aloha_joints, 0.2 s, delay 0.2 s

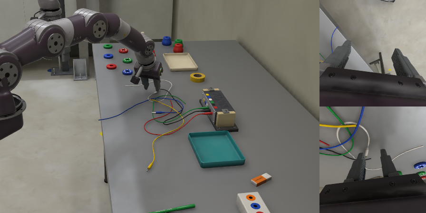R joints 8 75 2 46 16 31 -32, 718 -254 33, 45 8 -89, -20 98 -1, 36. L joints -35 23 13 90 0 55 35, 411 -52 213, 0 0 -100, 0 100 0, 94. Torso joints 708. Camera -587 -1028 727, 77 44 -46, 51 -86 3
[-0.603, 0.399, 0.224, 1.564, -0.001, 0.956, 0.604, 1.00, 0.148, 1.314, 0.029, 0.810, 0.287, 0.550, -0.560, 0.38, 0.708]

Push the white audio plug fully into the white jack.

[-0.603, 0.399, 0.224, 1.564, -0.001, 0.956, 0.604, 1.00, 0.121, 1.326, 0.011, 0.810, 0.086, 0.521, -0.165, 0.38, 0.708]
